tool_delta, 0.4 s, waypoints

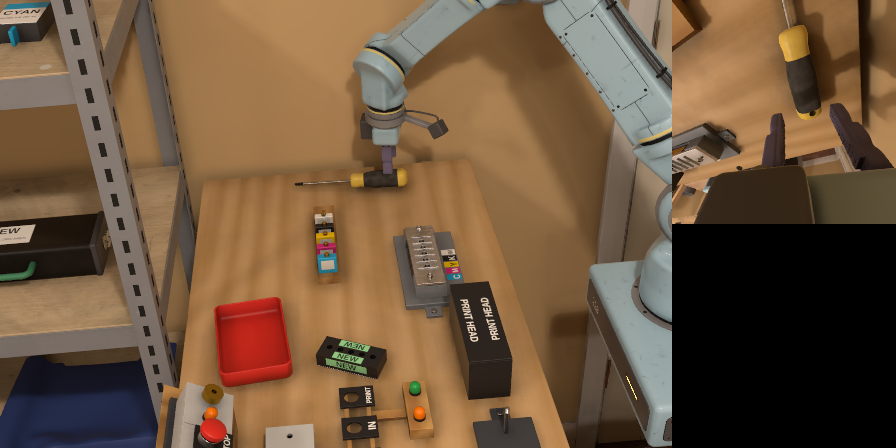R 36 834 1369, 0 100 0, 16 0 99, 46. Base. Camera 1755, -4 57 82, 100 7 0

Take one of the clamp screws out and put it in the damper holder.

R479455473499500593471 B500500500
